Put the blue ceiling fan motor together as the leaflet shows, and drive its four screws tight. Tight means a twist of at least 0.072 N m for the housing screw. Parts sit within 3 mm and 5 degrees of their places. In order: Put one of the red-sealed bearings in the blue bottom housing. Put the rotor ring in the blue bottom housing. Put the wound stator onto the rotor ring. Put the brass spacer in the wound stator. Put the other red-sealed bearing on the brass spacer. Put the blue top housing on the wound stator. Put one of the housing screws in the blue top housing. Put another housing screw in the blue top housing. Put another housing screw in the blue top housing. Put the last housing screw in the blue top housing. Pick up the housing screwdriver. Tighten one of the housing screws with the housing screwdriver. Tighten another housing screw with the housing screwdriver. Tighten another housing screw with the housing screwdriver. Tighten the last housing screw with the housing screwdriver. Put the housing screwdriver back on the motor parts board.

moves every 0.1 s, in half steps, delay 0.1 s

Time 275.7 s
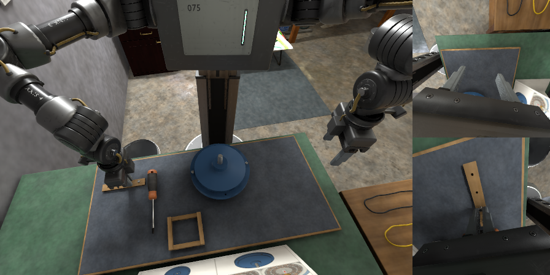C554 R430659319500600500484500599008e383560344 L580621323500600500490500401069e633534347

R534444517500478500500e517456493
R562444529500456500500e534454481
R588456540503440499500e556462468
R603470545503434499500e573472458
R610482549502434501500
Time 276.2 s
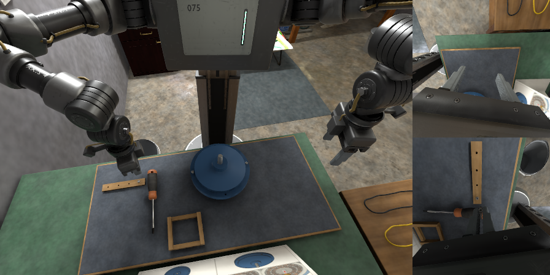C554 R442648325500600500456500590008e389550341 L580621323500600500490500401069e633534347

R610484549500434500500
R609488550500432500500
R609486550501432498500
R609486550501432498500
R609488550500432500500
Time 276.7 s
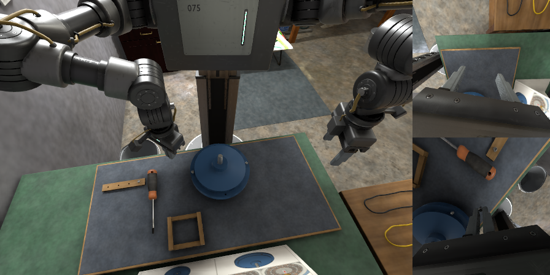C554 R468644337500600500415500553008e412547330 L580621323500600500490500401069e633534347

R609490550500432500500e626484481
R609494550500434500500
R605496549501436498500
R595504543501442498500
R567516531501458498500
